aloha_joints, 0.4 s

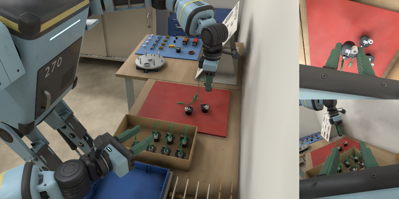R joints 25 57 -20 118 138 -26 96, 460 -192 181, 50 87 0, 87 -50 1, 43. L joints 118 30 -110 75 98 -74 41, 594 218 104, 1 1 -100, -3 -100 -1, 32. Torso joints 441. Base. Camera 644 -654 667, -26 76 -60, 95 30 -4
[2.051, 0.529, -1.926, 1.308, 1.718, -1.288, 0.720, 0.29, 0.432, 0.990, -0.347, 2.066, 2.402, -0.451, 1.669, 0.39, 0.441, 0.000, 0.000, 0.000]

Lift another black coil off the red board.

[2.140, 0.451, -1.876, 1.413, 1.757, -1.375, 0.756, 0.01, 0.432, 0.991, -0.347, 2.066, 2.402, -0.451, 1.669, 0.39, 0.441, 0.000, 0.000, 0.000]
